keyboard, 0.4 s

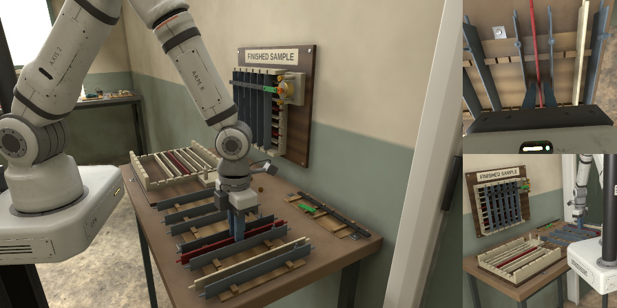R 0 395 551, 0 100 0, 47 0 -89, 15. Base. Camera 423, -1 34 94, 100 3 0

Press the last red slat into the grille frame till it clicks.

> f14
